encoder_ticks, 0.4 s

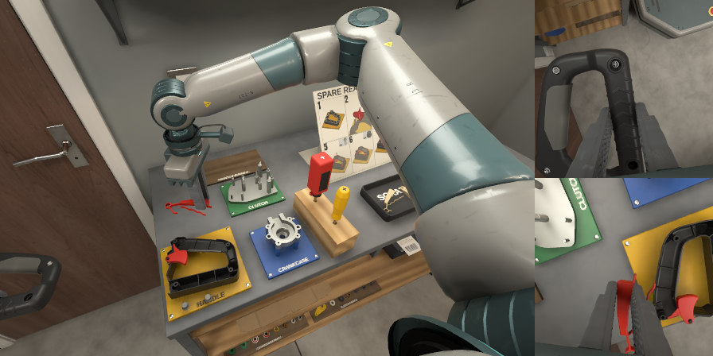R joints 103 21 -106 105 -82 77 22, 560 -47 130, 1 -1 -100, -86 51 -1, 18. L joints 114 65 -112 132 97 -84 -34, 441 327 162, 0 0 -100, -99 15 0, 29. Torso joints 727. Base. Head -24 44. Camera 130 -32 596, 65 -29 -70, -41 -91 0
3218,2290,845,3248,1115,2923,2300,18,3347,2790,777,3554,3156,1098,1662,29,727,0,0,2048,1775,2549

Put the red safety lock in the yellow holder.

3176,2260,825,3312,1057,2888,2358,0,3348,2789,777,3555,3156,1098,1663,0,727,0,0,2048,1776,2549
